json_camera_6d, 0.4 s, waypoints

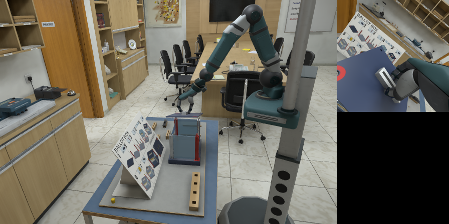R 97 -3 1274, 3 95 31, -99 -2 17, 21, tips 16 28 124, 21 65 125, 3 63 126. Base. Camera 807, -4 -91 -41
{"arm": {"position": [0.097, -0.003, 1.274], "rotation": [-0.168, 0.314, -0.935, -0.985, -0.024, 0.169], "gripper": 0.021, "thumb": [0.016, 0.028, 0.124], "index": [0.021, 0.065, 0.125], "middle": [0.003, 0.063, 0.126]}, "base": [0.000, 0.000, 0.000]}

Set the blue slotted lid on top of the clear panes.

{"arm": {"position": [0.098, 0.002, 1.271], "rotation": [-0.140, 0.321, -0.937, -0.990, -0.028, 0.138], "gripper": 0.006, "thumb": [0.013, 0.039, 0.121], "index": [0.021, 0.063, 0.124], "middle": [0.004, 0.054, 0.121]}, "base": [0.000, 0.000, 0.000]}
